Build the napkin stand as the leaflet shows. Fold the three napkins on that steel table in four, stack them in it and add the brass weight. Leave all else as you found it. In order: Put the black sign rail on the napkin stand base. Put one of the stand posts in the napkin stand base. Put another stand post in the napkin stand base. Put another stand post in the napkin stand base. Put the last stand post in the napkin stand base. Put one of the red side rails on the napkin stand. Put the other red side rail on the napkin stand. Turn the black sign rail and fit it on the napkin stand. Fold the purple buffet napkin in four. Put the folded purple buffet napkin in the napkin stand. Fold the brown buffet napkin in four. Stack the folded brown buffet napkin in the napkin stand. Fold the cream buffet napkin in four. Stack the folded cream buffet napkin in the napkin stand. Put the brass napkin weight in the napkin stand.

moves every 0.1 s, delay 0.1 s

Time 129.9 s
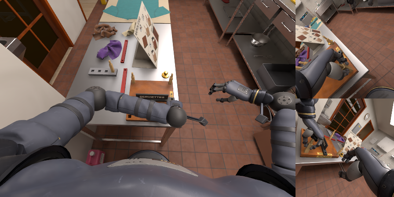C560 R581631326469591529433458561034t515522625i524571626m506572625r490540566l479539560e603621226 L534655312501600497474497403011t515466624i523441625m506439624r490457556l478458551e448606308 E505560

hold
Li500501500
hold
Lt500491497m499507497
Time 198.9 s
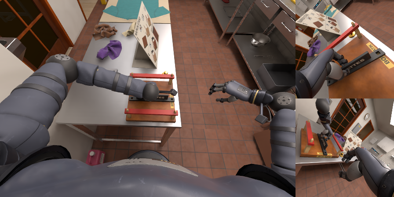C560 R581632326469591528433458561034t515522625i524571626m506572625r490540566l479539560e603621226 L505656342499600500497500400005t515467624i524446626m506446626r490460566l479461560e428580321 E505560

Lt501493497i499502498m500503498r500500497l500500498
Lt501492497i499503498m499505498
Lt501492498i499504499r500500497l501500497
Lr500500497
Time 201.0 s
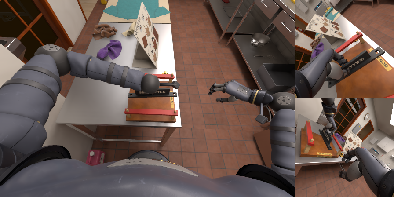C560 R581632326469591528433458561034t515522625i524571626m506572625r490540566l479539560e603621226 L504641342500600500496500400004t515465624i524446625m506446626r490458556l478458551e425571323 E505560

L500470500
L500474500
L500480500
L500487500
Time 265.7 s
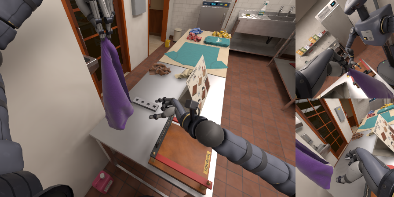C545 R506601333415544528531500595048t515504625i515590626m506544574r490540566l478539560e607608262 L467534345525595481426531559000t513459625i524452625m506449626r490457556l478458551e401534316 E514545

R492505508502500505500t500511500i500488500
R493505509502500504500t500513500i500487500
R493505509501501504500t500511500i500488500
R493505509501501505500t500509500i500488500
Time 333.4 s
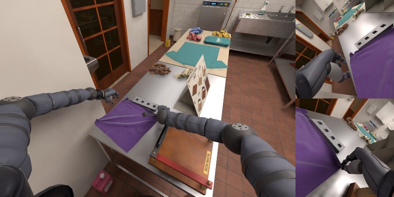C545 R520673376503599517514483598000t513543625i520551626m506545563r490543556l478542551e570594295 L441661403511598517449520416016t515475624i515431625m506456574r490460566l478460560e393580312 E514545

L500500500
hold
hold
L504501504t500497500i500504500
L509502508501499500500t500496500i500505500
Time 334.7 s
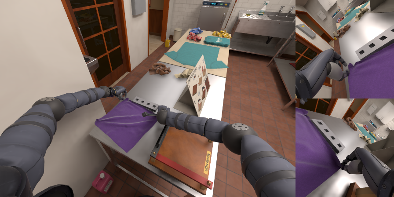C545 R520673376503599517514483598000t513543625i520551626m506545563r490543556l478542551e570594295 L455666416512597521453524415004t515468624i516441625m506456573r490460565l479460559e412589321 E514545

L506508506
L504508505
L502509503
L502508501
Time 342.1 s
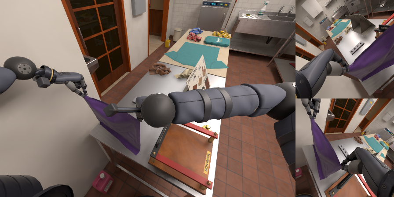C545 R490600319485599505490494599000t513543625i520551626m506545563r490543556l478542551e580557300 L422600355512599505434511426000t516461626i519449626m506455563r490457556l478458550e363561267 E514545

R486479474498497501500e485486503 L486479474497502500500e499509479
R489483478499497501500e487486502 L489483479
R492488485499498501500 L492488485499501500500
R496494492 L496494492499501500500
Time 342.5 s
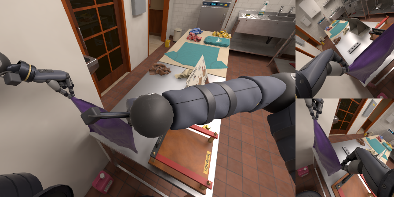C545 R484591309483598503486494599000t513543625i520551626m506545563r490543556l478542551e574551302 L417591345512599501432509427000t516461626i519449626m506455563r490457556l478458550e362565258 E514545

hold
L501500501499500500500
hold
hold
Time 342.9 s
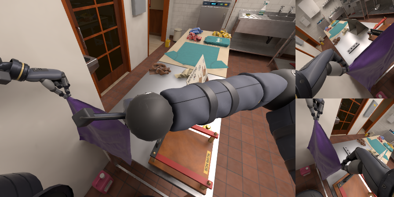C545 R483589306482598502485495599000t513543625i520551626m506545563r490543556l478542551e573550302 L415589342512599501432509428000t516461626i519449626m506455563r490457556l478458550e362565256 E514545

hold
hold
hold
hold
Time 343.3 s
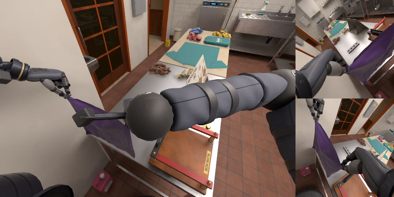C545 R483589306482598502485495599000t513543625i520551626m506545563r490543556l478542551e573550302 L416589342512599500432508427000t516461626i519449626m506455563r490457556l478458550e362565257 E514545

hold
hold
hold
hold
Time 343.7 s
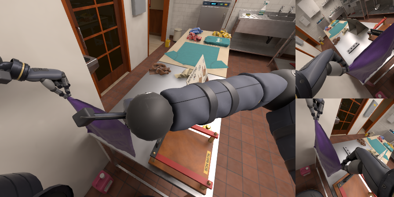C545 R483589306482598502485495599000t513543625i520551626m506545563r490543556l478542551e573550302 L416589342512599500432508427000t516461626i519449626m506455563r490457556l478458550e362565257 E514545

hold
hold
hold
hold
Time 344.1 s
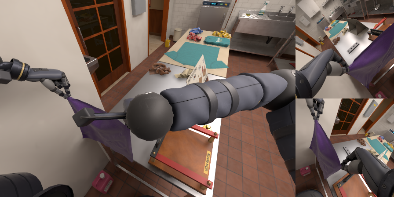C545 R483589306482598502485495599000t513543625i520551626m506545563r490543556l478542551e573550302 L416589342512599500432508428000t516461626i519449626m506455563r490457556l478458550e362565257 E514545

hold
hold
hold
hold
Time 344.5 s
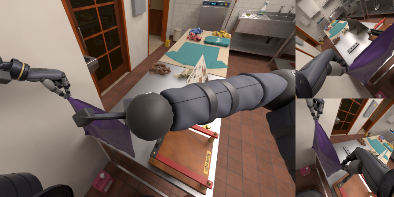C545 R483589307482598502485495599000t513543625i520551626m506545563r490543556l478542551e573550302 L416589342512599500432508428000t516461626i519449626m506455563r490457556l478458550e362565257 E514545

hold
hold
hold
hold
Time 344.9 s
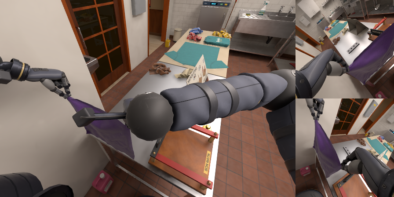C545 R483589306482598502485495599000t513543625i520551626m506545563r490543556l478542551e573550302 L416589342512599500432508428000t516461626i519449626m506455563r490457556l478458550e362565257 E514545

hold
hold
hold
hold
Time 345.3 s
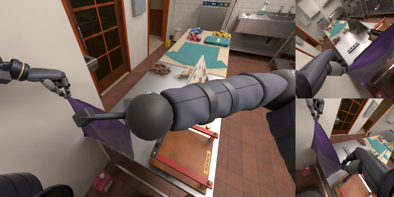C545 R483589306482598502485495599000t513543625i520551626m506545563r490543556l478542551e573550302 L416589342512599500432508428000t516461626i519449626m506455563r490457556l478458550e362565257 E514545

hold
hold
hold
hold
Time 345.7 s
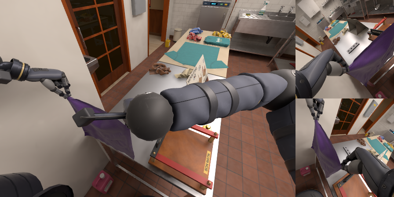C545 R483589306482598502485495599000t513543625i520551626m506545563r490543556l478542551e573550302 L416589342512599500432508428000t516461626i519449626m506455563r490457556l478458550e362565257 E514545

hold
hold
hold
hold
hold
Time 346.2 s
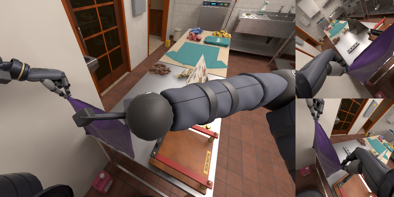C545 R483589306482598502485495599000t513543625i520551626m506545563r490543556l478542551e573550302 L416589342512599500432508428000t516461626i519449626m506455563r490457556l478458550e362565257 E514545

hold
hold
hold
hold
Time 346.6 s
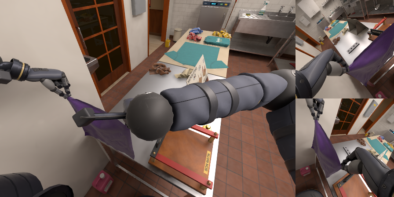C545 R483589306482598502485495599000t513543625i520551626m506545563r490543556l478542551e573550302 L416589342512599500432508428000t516461626i519449626m506455563r490457556l478458550e362565257 E514545

hold
R503503504 L502504505
R506508510500501499500 L504508511500499501500
R509513517500502498500 L506513518500498502500
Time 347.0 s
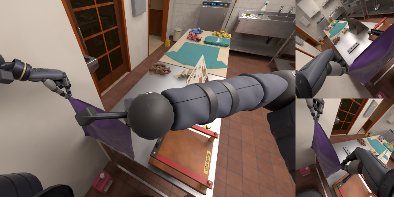C545 R484590308483598502486495599000t513543625i520551626m506545563r490543556l478542551e574551302 L416591344512599500432508427000t516461626i519449626m506455563r490457556l478458550e362565258 E514545

R512517521501502498500 L508516523500498503500
R513519522501502498500 L509519525500498503500
R512519521501502498500 L509519524501498503500
R512519521501503499500 L509520522501498502500
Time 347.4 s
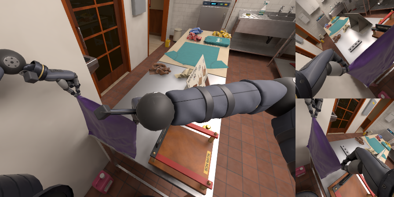C545 R488598316486599503488495599000t513543625i520551626m506545563r490543556l478542551e578555301 L419598354508600500434505425000t516461626i519449626m506455563r490457556l478458550e363562265 E514545

R511520520501503499500 L510520521502498501500
R511521520501503499500 L510521521502498500500
R511521521501502499500e508508497 L511521521502498500500e503497510
R511521521501502499500e507507497 L511521521502498500500e507495520
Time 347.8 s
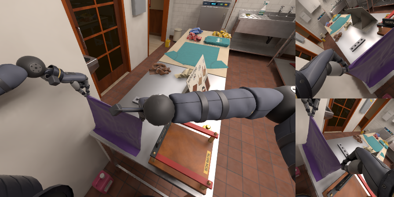C545 R493607326488599505492494600000t513543625i520551626m506545563r490543556l478542551e582560300 L423607363507600502436506424000t516461626i519449626m506455563r490457556l478458550e365560274 E514545

R511521520501503499500 L511521521502498501500
R511522520501503499500 L511521520502498501500
R511521520501503499500 L510521520502498501500
R511521520501503499500 L510521520502498501500
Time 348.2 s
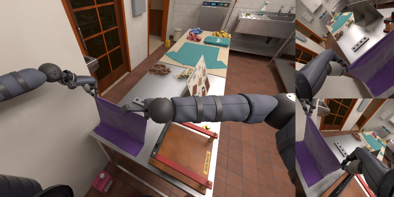C545 R498617335490599507496493600000t513543625i520551626m506545563r490543556l478542551e585565298 L428617372506600505438507422000t516461626i519449626m506455563r490457556l478458550e369559284 E514545

R511521520502503498500 L511521520502498500500
R512521520 L511521521502498499500
R511520521501502499500e500507499 L511521521502498499500
R511521521502503499500e500507499 L511521520502498499500e513501523
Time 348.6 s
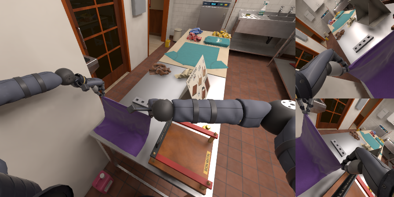C545 R503626344492599508500492600000t513543625i520551626m506545563r490543556l478542551e586570297 L433626381506600507440509420000t515461626i519449626m506455563r490457556l478458550e374560293 E514545

R510521520502503499500e499509499 L511520520502498499500
R511521520501503499500e498510499 L510519521503498499500
R511520520501503499500e498510499 L510521520
R511520520502503498500e497511499 L511521520502498499500
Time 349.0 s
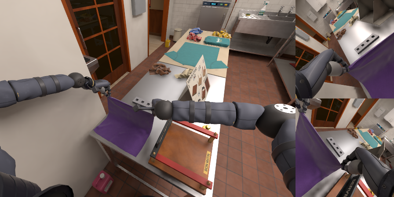C545 R507634352494599510503490599000t513543625i520551626m506545563r490543556l478542551e585573297 L437634389507599510442512419000t515461626i519449626m506455563r490457556l478458550e380561303 E514545

R511521521502503498500e495510500 L511521521502498499500
R511521521502503499500e495509500 L511521521502498499500
R511520520502503499500 L510520520502498499500
R509516516 L508516516502499499500
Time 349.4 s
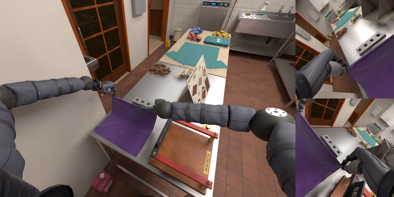C545 R512643361497599513507488599000t513543625i520551626m506545563r490543556l478542551e583577297 L442643398508599512444515418000t515461626i519449626m506455563r490457556l478458550e388566311 E514545

R506511510501501499500 L506511511502499499500
R503505505 L503506506
hold
hold
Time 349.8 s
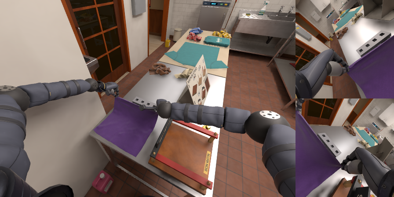C545 R515649366498599514509486599000t513543625i520551626m506545563r490543556l478542551e582580297 L445649404510599514446517418000t515461626i519449626m506455563r490457556l478458550e394571315 E514545

hold
hold
R497497496 L497496496
R494494490 L494493491
R490489484500499500500 L491489485
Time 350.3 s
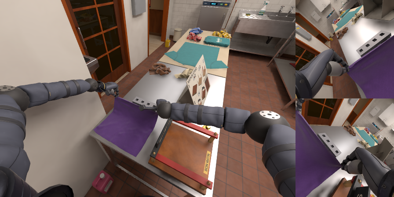C545 R515648365498599514509486599000t513543625i520551626m506545563r490543556l478542551e582580297 L444648403509599514446517418000t515461626i519449626m506455563r490457556l478458550e393570314 E514545

R487487480 L488488481
R486487478500499500500e499493502 L487487480
R486488477 L486488479
R485491477499498500500 L486490479
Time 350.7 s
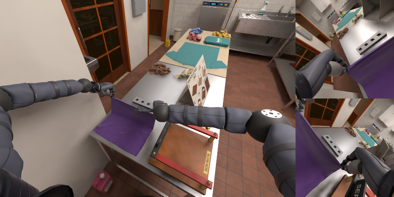C545 R510644358498599514508486599000t513543625i520551626m506545563r490543556l478542551e582579297 L440643396510598515446518418000t515461626i519449626m506455563r490457556l478458550e386566308 E514545

R484494476500498500500 L486493478
R485498475501499500500 L486497477501501499500
R485501475503499500500e492504502 L485502476502501499500
R485505476503498500500e491505502 L485506476502501499500e487498478
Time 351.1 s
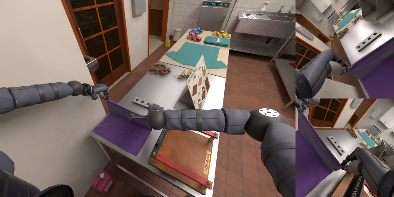C545 R503641347498599515506485599000t513543625i520551626m506545563r490543556l478542551e580579298 L433641387510598515446518418000t515461626i519449626m506455563r490457556l478458550e377564299 E514545

R485508476503498500500e489509501 L486508476502501498500e488498480
R486511476503499500500e488512500 L486510477502501498500
R487512477503499500500 L486512477502502498500
R487513478503499500500 L487513477502502498500
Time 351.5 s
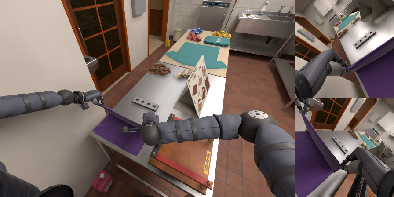C545 R497643338497598519504481598000t513543625i520551626m506545563r490543556l478542551e576583298 L428643378512598518445522419000t515461626i519449626m506455563r490457556l478458550e372563290 E514545

R488513479503499500500 L488513479502501498500
R490512484503499500500 L491512484502501499500
R494510489503500500500 L494510489502501499500
R496509491502500500500e491506499 L495508491502501499500
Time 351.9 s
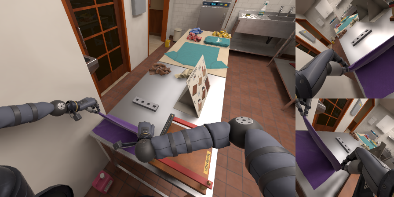C545 R492648329497597524502476597000t513543625i520551626m506545563r490543556l478542551e571589297 L422649369515597521444526421000t515461626i519449626m506455563r490457556l478458550e368565282 E514545

R496506493502500500500 L496507493502501499500
R497505494 L496507494
R497505494501500500500 L498506495501500499500
R498505495 L499505495501501499500
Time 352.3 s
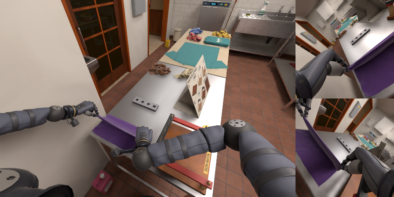C545 R489652326497596527502473596000t513543625i520551626m506545563r490543556l478542551e568592297 L420652365517596523444529422000t515461626i519449626m506455563r490457556l478458550e367568279 E514545

R498505495501500500500 L498505495501501499500
R497507494502500500500 L496506494502500499500
R495509493503500500500e495514494 L494509492502500499500
R495510491e496520490 L493511491502500498500
